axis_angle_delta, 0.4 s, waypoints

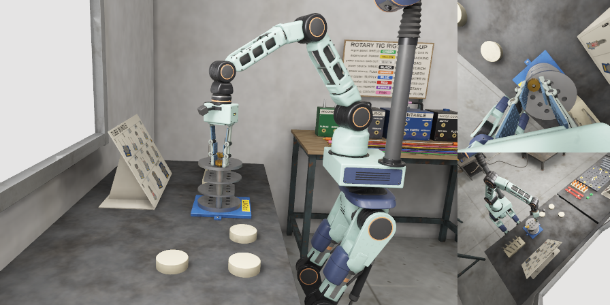R 510 221 1040, 0 0 -100, 89 -45 -1, 28. Base. Camera 476 1469 1360, 1 -97 -23, -100 -1 4

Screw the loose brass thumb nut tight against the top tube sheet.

position: 0.0 -0.1 0.1; rotation: -0.01 0.00 -1.00 49.4; gripper: 0.0
base: 0.0 0.0 0.0
